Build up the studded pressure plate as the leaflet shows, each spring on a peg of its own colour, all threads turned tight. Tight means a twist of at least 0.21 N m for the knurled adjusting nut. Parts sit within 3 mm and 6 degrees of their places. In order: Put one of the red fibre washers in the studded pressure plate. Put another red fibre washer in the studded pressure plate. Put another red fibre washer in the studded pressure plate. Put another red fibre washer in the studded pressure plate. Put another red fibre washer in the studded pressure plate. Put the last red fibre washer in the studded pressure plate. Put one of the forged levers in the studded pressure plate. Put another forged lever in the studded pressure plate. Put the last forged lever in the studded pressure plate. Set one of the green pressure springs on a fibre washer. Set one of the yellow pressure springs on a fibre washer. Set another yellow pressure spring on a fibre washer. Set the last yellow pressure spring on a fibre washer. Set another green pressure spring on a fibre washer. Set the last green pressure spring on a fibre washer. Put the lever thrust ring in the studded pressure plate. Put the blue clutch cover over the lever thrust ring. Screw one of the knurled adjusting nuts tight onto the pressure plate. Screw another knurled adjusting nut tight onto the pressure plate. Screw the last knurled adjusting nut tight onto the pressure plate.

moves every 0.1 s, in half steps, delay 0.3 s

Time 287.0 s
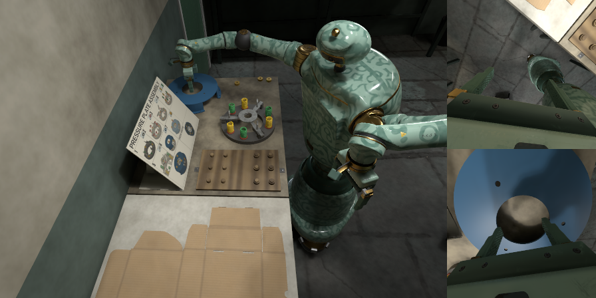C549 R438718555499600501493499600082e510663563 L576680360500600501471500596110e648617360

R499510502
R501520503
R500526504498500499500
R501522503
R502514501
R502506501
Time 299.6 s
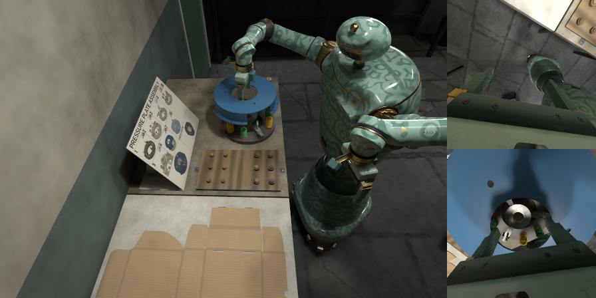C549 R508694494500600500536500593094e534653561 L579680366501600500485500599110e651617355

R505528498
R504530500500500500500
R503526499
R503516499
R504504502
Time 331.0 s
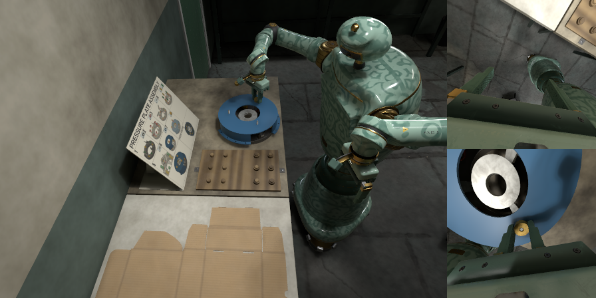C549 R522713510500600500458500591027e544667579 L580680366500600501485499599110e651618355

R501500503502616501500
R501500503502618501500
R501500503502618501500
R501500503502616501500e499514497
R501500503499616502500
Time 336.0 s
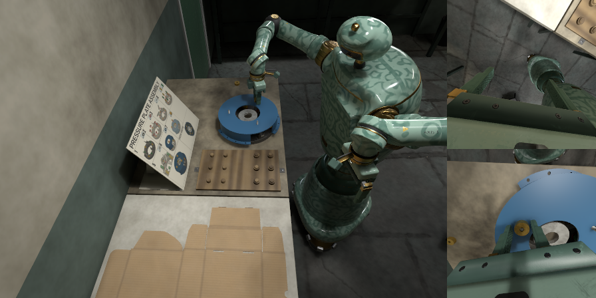C549 R522713511500600501519501402038e546655578 L580680366500600501485500599110e651617355

hold
hold
hold
R502500501500518500500
R502500501500550500500
R502500501500580500500
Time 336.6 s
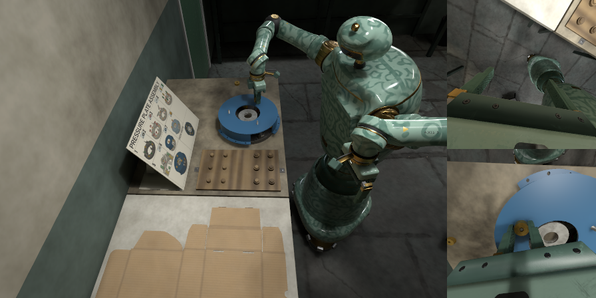C549 R522713510500600501519501402027e546655578 L580680366500600501485500599110e651617355

R502500501499602502500
R501500503499612502500
R501500503500614500500
R501500503500616500500
R501500503499618502500
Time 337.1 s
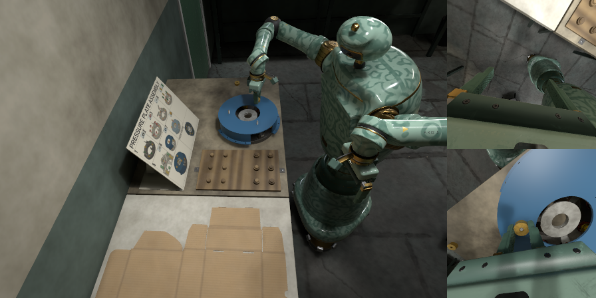C549 R522713510500600500445500417027e545658579 L580680366500600501485500599110e651617355

R501500503499618502500e500508500
R501500503500616500500
R501500503500616500500
R501500503500618500500
R501500503502618501500
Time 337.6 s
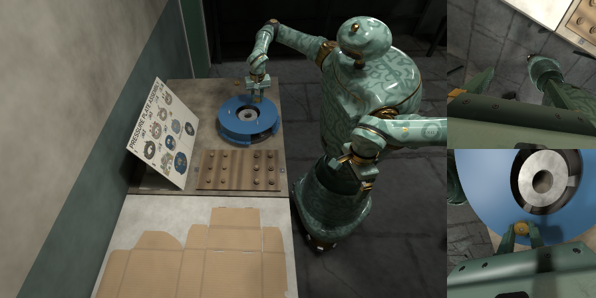C549 R522714510500600500401500512027e545661579 L580680366500600501485499599110e651618355

R501500503502616501500
R501500503501616503500
R501498503501616503500
R501498503500616500500
R501498503500618500500
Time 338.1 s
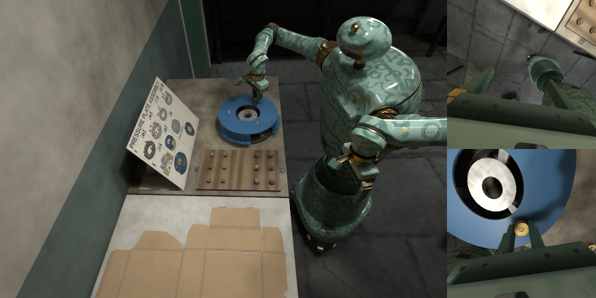C549 R522714510500600500467500595028e544666579 L580680366500600501485500599110e651618355

R501498503500618500500
R501498503500616500500
R501498503500616500500
R501498503500616500500
R499498502500616500500
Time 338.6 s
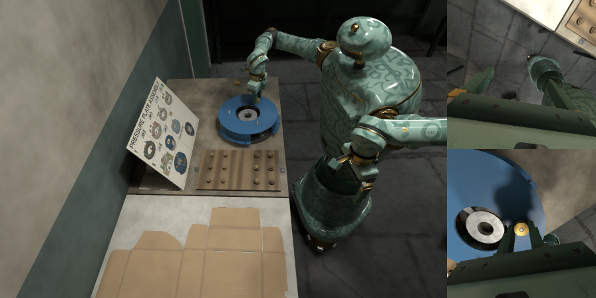C549 R522714510500600500570500571027e544672578 L580680366500600501485499599110e651618355

R499498502500618500500
R499498502499608502500
R499498502502592501500
R499498502500564500500
R499498502499530502500
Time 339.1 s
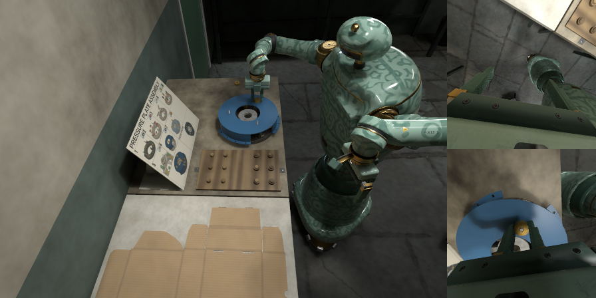C549 R522714510500600500596500471027e543678577 L580680366500600501485499599110e651618355

hold
hold
R499498502500498500511
hold
hold
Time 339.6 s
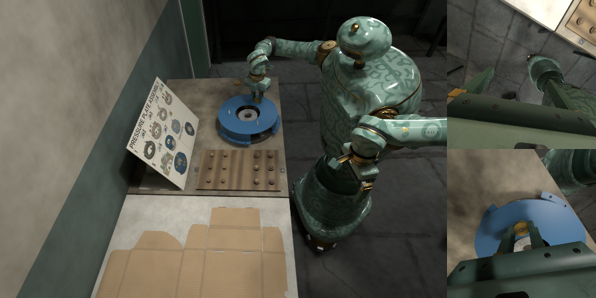C549 R522714510500600500583500444027e543680576 L580680366500600501485500599110e651618355

hold
R502500501499494502500
R502500501499466502500
R502498501500434500500
R501498498500408500500
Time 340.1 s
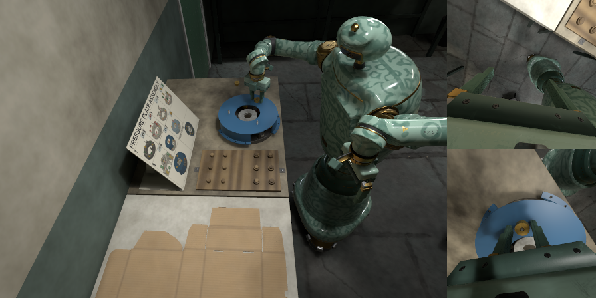C549 R522714510500600500584500446038e543680576 L580680366500600501485500599110e651618355

R501498498500392500500
R500500500502386501500
R499500502502384501500
R502498501500384500500
R502498501500384500500
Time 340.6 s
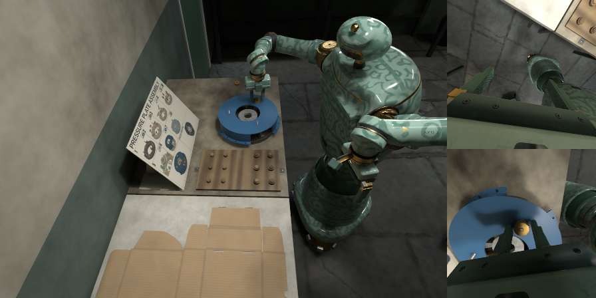C549 R522714510500600500596500530038e544674578 L580680366500600501485500599110e651618355

R500498500500384500500
R500500500501384498500
R502500501500384500500
R503498499500384500500
R503498499500384500500
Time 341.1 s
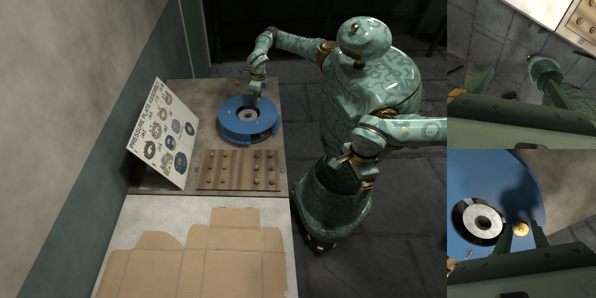C549 R522714511500600500516500599038e544668579 L580680366500600501485500599110e651618355

R500500500500384500500
R500500500500384500500
R500498500500384500500
R500498500500382500500
R502498501500382500500
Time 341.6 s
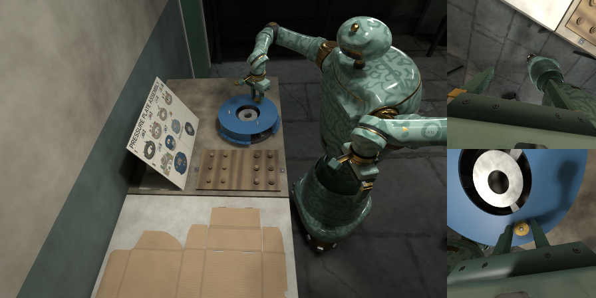C549 R522714510500600500418500558038e545664579 L580680366500600501485500599110e651618355

R502500501501384498500
R500500500501384498500
R500498500500384500500
R502498501500384500500
R502498501500384500500
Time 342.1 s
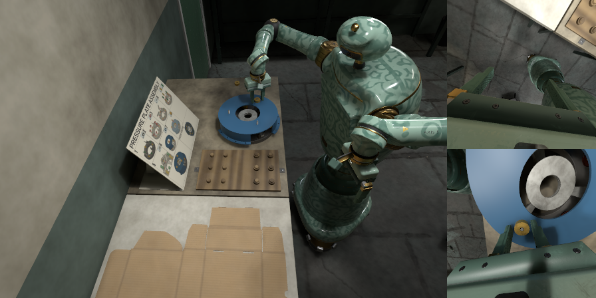C549 R522714510500600500412500452038e545659579 L580680366500600501485500599110e651618355

R500500500500386500500
R500500500501400498500
R500498500501420498500
R500500500500454500500
R502500501500484500500
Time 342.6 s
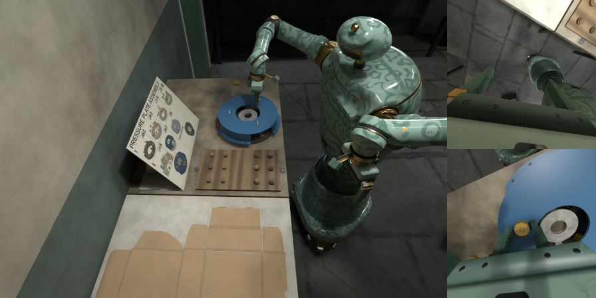C549 R522714510500600500499500400038e546656579 L580680366500600501485500599110e651618355

R502498501500498500500
hold
R500498500500500500462
R500500500
hold
hold
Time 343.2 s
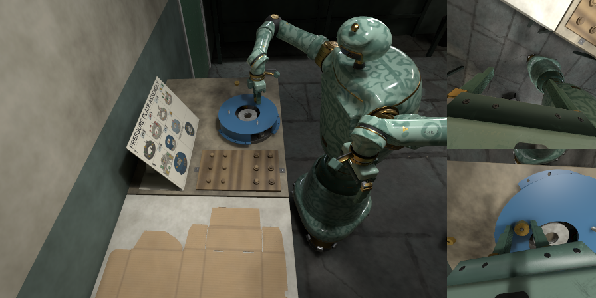C549 R522714511500600500520500402038e546655579 L580680366500600501485500599110e651618355

R500500500500506500500
R500500500500530500500
R500500500500558500500
R502500501500586500500
R501500503499606502500
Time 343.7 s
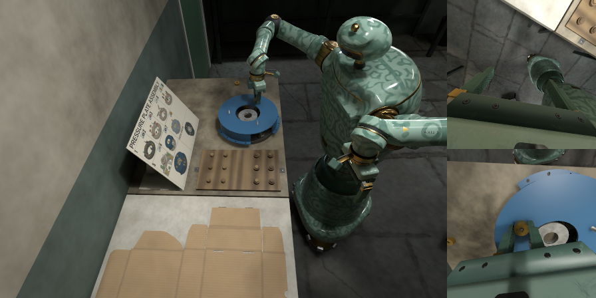C549 R522714510500600500515500401027e546656579 L580680366500600501485500599110e651618355

R501500503500612500500e501506503
R499500502500614500500
R499500502500614500500
R501500503500614500500
R501500503500616500500
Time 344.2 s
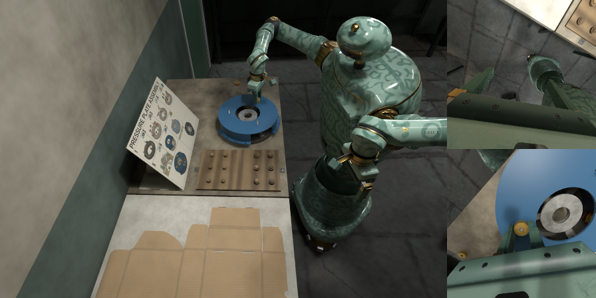C549 R522714510500600500432500427027e545658579 L580680366500600501485500599110e651617355

R501500503500616500500
R501500503502614501500
R501500503502614501500
R501500503500614500500
R501500503500614500500
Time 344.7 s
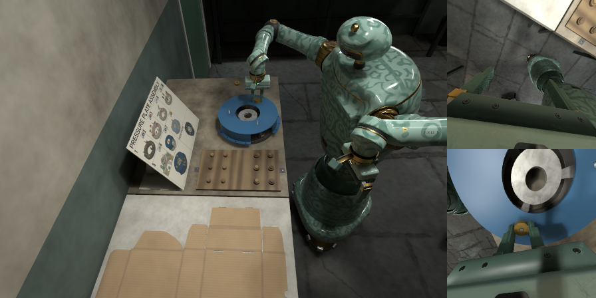C549 R522714510500600500404500527027e545663579 L580680366500600501485499599110e651618355

R501500503500614500500
R501500503500616500500
R501500503500616500500
R501500503500614500500
R501500503500614500500
